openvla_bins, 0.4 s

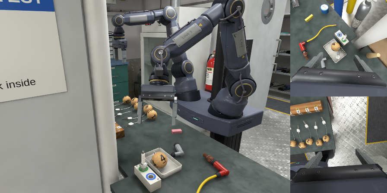R -152 -224 1177, 2 95 32, -49 -27 83, 110. L 38 83 637, -7 98 -19, -99 -4 17, 101. Camera 1322, -2 -95 -32

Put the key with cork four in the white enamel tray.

128 128 128 128 128 128 255 128 128 128 128 128 128 255
